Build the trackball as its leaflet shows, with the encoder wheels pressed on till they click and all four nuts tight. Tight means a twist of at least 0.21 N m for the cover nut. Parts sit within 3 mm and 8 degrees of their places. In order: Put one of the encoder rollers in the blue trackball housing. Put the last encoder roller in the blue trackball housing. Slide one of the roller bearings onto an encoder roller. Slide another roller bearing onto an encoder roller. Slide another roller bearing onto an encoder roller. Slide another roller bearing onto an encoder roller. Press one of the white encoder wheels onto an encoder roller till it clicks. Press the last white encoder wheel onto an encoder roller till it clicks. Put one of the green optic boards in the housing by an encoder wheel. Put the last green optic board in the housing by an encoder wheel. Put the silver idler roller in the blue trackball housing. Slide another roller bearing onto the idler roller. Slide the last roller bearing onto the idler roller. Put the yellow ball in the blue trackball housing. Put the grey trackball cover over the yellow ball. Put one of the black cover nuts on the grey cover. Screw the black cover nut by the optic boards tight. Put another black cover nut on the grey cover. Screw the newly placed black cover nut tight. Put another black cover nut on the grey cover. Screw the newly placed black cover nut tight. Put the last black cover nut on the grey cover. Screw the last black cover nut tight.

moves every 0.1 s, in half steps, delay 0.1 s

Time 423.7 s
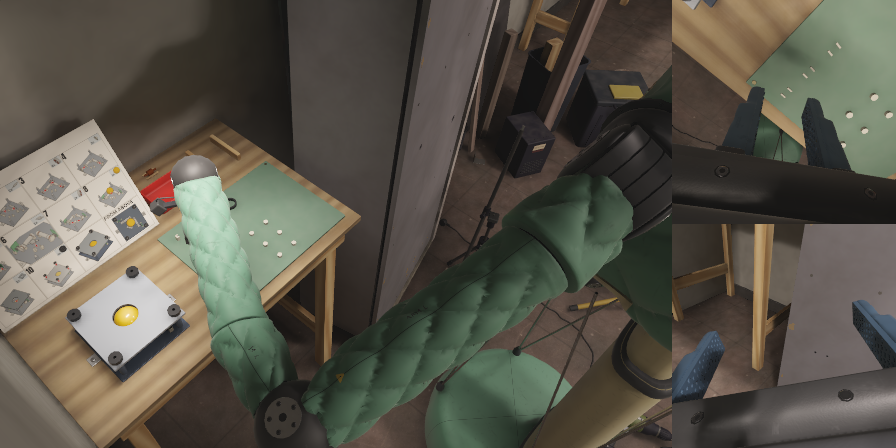C551 R635821474402514517511466593110e780731437 L441740426499600500516500599034e496681313

hold
hold
hold
hold
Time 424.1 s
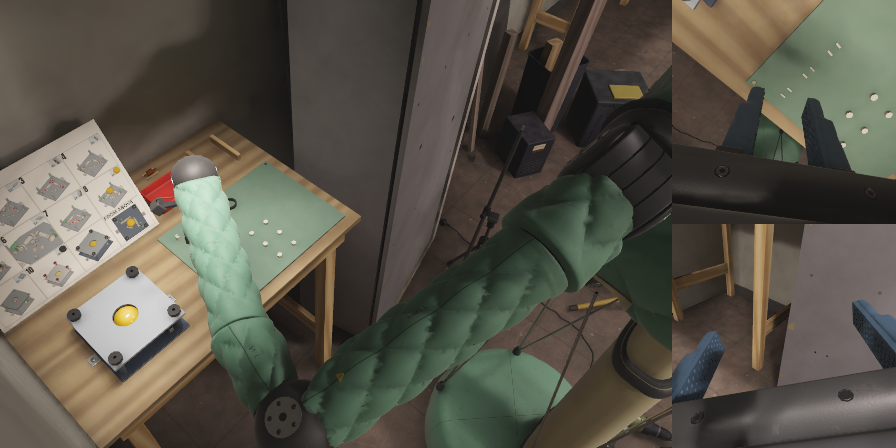C551 R635821474402514517511466593110e780731437 L441740426499600500516500599034e496681313

done
